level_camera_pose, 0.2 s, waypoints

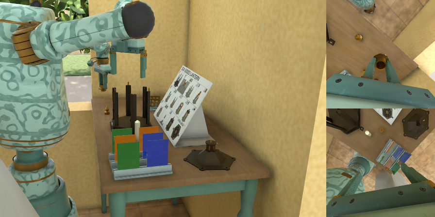R -118 232 1179, 1 100 0, 89 -1 -46, 110. L -315 427 1791, 0 100 1, -63 -1 78, 29. Base. Camera 1336, 1 29 96, 100 -2 0
R470558545501600500589499454110 L421607698500600501437499578029 B500500500

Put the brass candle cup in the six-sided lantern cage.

L426595690499600500427499568000
